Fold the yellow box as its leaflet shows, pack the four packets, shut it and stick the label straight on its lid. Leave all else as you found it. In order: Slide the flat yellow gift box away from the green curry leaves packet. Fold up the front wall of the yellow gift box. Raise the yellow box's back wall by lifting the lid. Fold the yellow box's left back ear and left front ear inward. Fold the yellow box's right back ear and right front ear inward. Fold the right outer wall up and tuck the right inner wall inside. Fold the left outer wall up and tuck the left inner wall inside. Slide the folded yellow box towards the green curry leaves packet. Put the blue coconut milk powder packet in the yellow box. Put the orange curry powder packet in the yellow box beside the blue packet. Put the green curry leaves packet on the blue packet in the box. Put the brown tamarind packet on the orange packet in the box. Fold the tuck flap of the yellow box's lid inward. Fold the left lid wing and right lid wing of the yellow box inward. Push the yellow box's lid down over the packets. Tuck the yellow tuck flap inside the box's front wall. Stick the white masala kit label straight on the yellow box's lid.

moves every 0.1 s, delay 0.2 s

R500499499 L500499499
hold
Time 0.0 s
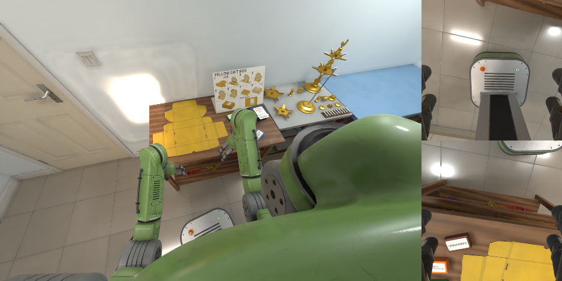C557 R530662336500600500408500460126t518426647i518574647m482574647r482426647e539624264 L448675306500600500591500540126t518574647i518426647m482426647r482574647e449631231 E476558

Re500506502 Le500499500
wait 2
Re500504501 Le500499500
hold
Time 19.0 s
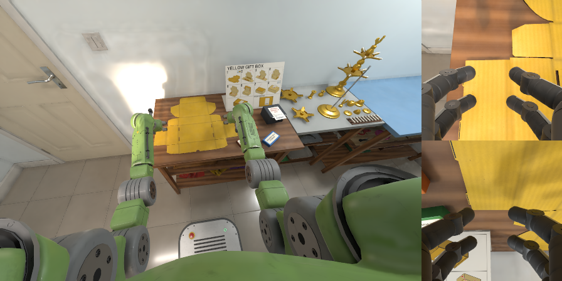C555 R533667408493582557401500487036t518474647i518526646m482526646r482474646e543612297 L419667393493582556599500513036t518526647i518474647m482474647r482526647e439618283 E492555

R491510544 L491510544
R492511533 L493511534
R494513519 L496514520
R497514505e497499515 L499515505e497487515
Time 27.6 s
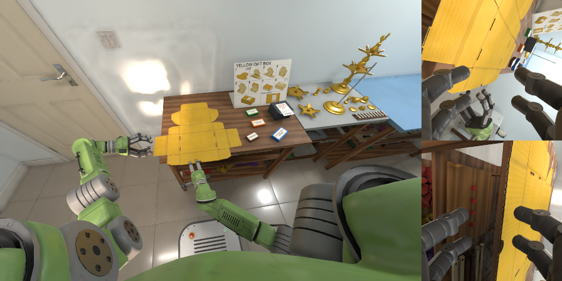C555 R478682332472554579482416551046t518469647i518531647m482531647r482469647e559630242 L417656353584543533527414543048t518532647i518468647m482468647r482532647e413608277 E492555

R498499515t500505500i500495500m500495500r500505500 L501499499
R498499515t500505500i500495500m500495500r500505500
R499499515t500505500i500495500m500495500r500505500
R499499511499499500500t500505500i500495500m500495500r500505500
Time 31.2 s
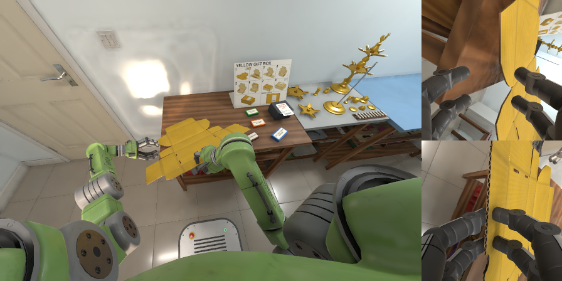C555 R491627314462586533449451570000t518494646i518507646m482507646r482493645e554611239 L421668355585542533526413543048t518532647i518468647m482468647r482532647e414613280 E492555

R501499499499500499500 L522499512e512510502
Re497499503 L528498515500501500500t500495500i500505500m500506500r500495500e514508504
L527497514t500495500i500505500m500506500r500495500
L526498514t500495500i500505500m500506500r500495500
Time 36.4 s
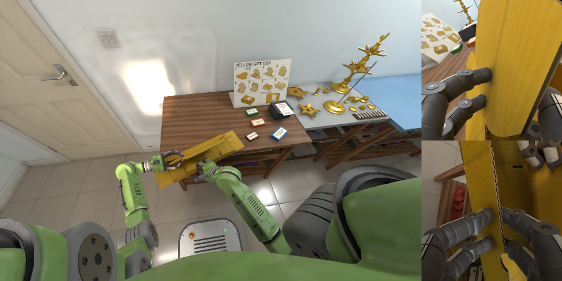C554 R487668327458577549475439575000t518496644i518508648m482509647r482494644e558622235 L460659341592514536529537412000t518506645i518493643m482489647r482502644e440637252 E492555

R485495512474505491500 L490488543478497490500m500542470
R487496512472504490500 L491490542479496493500
R490497513470503490500 L493493541480495495500
R492497512472502492500m500469479 L495496536482495497500
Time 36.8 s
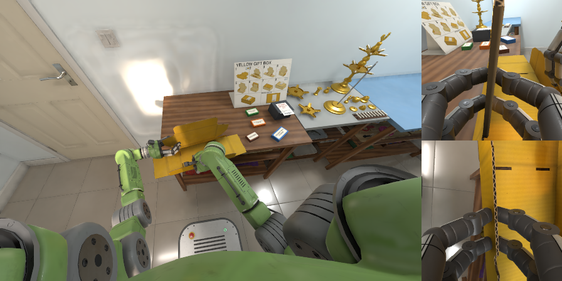C555 R482667331473594519475474593000t518495645i518508647m482506645r482494644e543617256 L456654358593510537536504407000t518504644i518491643m482491647r482503645e433631268 E492555

R496496507483501496500 L497498521489497499500t500484491i500517493m500540470r500477486
Rt500519490i500467478m500470480r500527484
hold
hold
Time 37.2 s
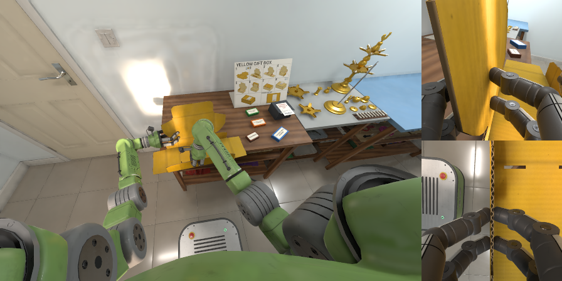C555 R480666333480598494476501597000t518494645i518507646m482506645r482493645e534610270 L454653367592512538540488409000t518503644i518489644m482492647r482504644e430627275 E492555

Lt500490495i500512495m500529483r500484492
R500500501 L501501498t500498499i500503499m500507497r500496498
L501501498t500501500i500499500m500499500r500501500
L500500497t500501500i500499500
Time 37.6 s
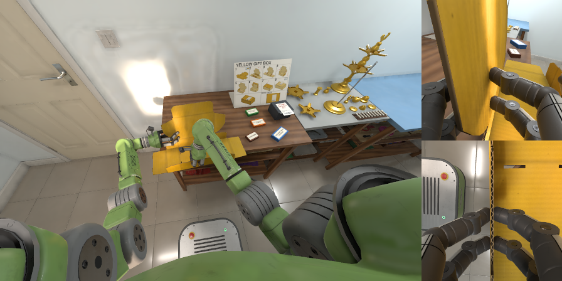C555 R480666333480598494476501597000t518494645i518507646m482506645r482493645e533610271 L454653367591513539540488409000t518504644i518489645m482490648r482504645e430627276 E492555

L498499496501502501500t500502500i500499500m500500499r500502500
L495500496502505502500t500502500i500498500m500500499r500503500
L491502497503509503500t500509501i500492501m500494499r500509501
L488504497503512505500t500515501i500486501m500487498r500516501
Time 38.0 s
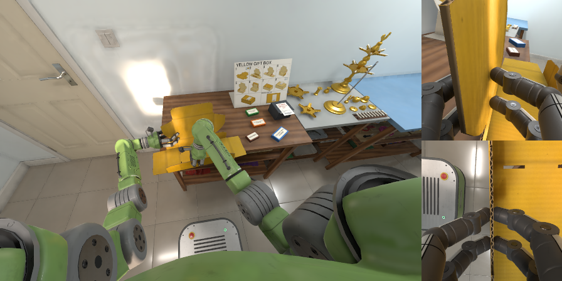C555 R480666333480598494476501597000t518494646i518506646m482506645r482493645e533610271 L452653366593514534536491407004t518507644i518486645m482487647r482507645e428626277 E492555

L486504497503513505500t500520501i500482501m500480498r500520501
L487503496504512506500t500520501i500480500m500482499r500521501
L489504495503510506500t500519501i500480500m500483500r500520501
L492507494502508507500t500515501i500483501m500487501r500516501
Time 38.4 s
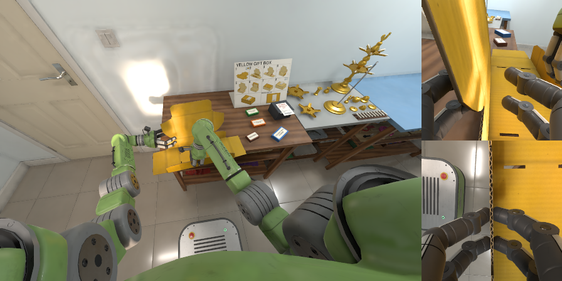C555 R480666333480598494476501597000t518494646i518506646m482506645r482493645e533610271 L447655365596518520521497402044t518527646i518468646m482470646r482526646e422618288 E492555

L495510494500504509500i500490500
L498513494499501511500i500496500r500505500
L500514493499499511500t500502500
L501514493498498511500
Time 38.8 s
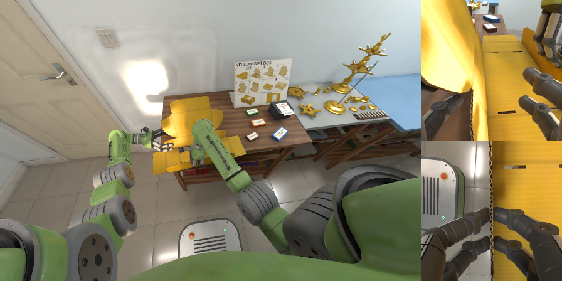C555 R480666333480598494476501597000t518494646i518506646m482506645r482493645e533610271 L444660362595530513514500401075t518542647i518451647m482457647r482542647e420616290 E492555

L501515493498498510500
L500515494499498510500
L498513494499498511500
L496510493498498511500i500501500
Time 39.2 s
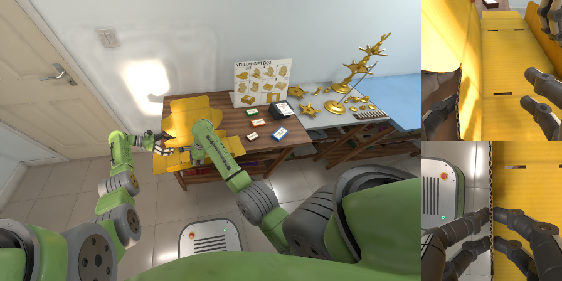C555 R480666333480598494476501597000t518494646i518506646m482506645r482493645e533610271 L444667360589544515517500401076t518543647i518451647m482457647r482542647e423621284 E492555

L493507492497497512500i500503500
R501500499501501500500 L490503491498496512500
L491501489498497510500i500503500
L495500487498498507500i500503500
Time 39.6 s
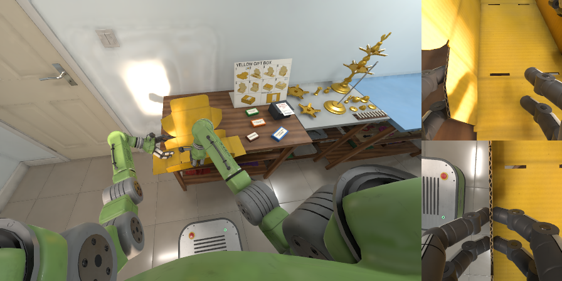C555 R480666333480598495476500597000t518494646i518506646m482506645r482493645e533610271 L440671357579559517521500402077t518543647i518450646m482457647r482543647e427624278 E492555

L500499484499499504500
L504500481i500504501
L508500482
L511500485
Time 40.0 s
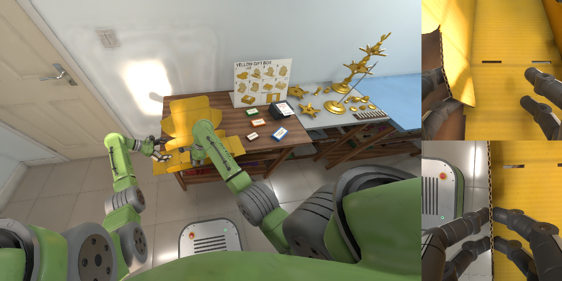C555 R480666333480598495476500597000t518494646i518506646m482506645r482493645e533610271 L439672350574565518523500403077t518543647i518450647m482457647r482543647e430627272 E492555

L515499488i500505500
L517499490i500505500
L519500494
L519500498
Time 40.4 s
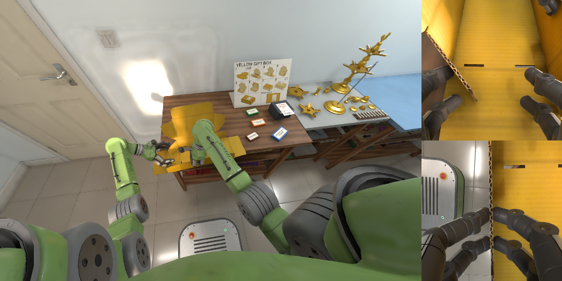C555 R480666333480598495476500597000t518494646i518506646m482506645r482493645e533610271 L445672346574564518523500403075t518543647i518452647m482457647r482543647e434629266 E492555

L520500501
L517499502i500504500
R500499499 L499499498
L479499493
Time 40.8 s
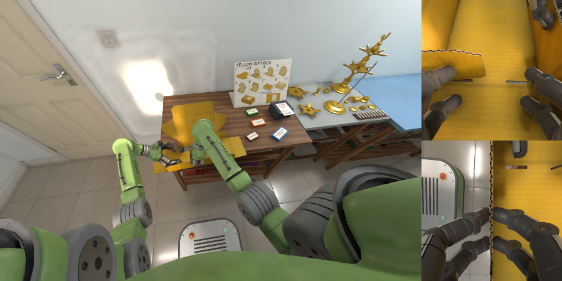C555 R480666333480598495477500597000t518494646i518506646m482506645r482493645e533610271 L452672346574564518523500403072t518543647i518455647m482457647r482543647e436630264 E492555

L467498488i500501500
L463497485i500499500
L462494481i500497500
L466493476i500498500
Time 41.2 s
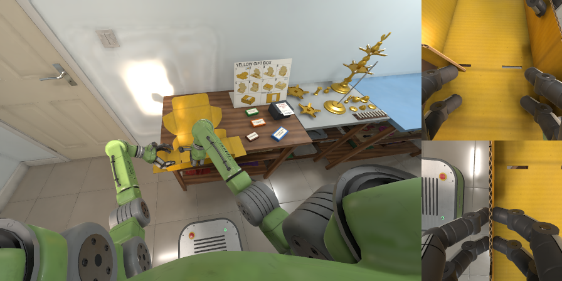C555 R480666333480598495477500597000t518494646i518506646m482506645r482493645e533610271 L438671341575564518523500403072t518543647i518455647m482457647r482543647e433629264 E492555

L483496465i500499500e502502481
L502500458i500502500e515508471
L508500470i500503500e513505478
L505500488i500503500e505501493
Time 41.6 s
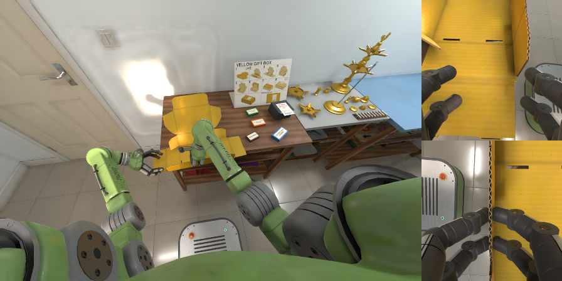C555 R480666333480598495477500597000t518494646i518506646m482506645r482493645e534610271 L432670328574564518524500403073t518543647i518454647m482457647r482543647e433629256 E492555

L502500498e500500501
Le499500501
Li500501500
hold
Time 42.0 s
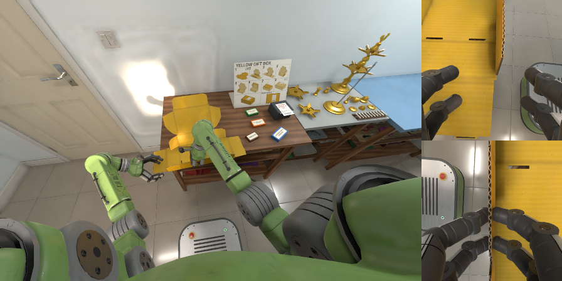C555 R480667333480598495476500597000t518494646i518506646m482506645r482493645e533611271 L432671326574564518523500403071t518543647i518456647m482457647r482543647e434630254 E492555

L503499500
L512502508500499500500
Rt500521488i500468478m500471481r500527485 L519504516500498500500
L516504520500494500500
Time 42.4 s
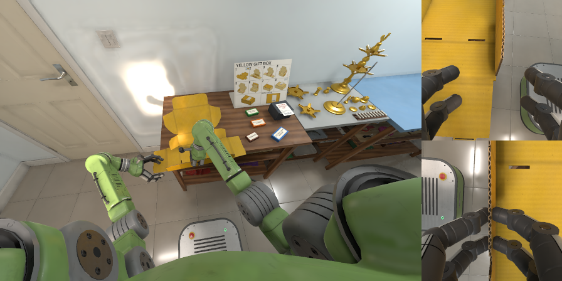C555 R480666333480598495476500597000t518494646i518506646m482506645r482493645e533611271 L434671327574564518523500403070t518543647i518457647m482457647r482543647e435631255 E492555

L508502521501490501500
L505500520501485501500
L507499519500480500500
L512499516500479500500
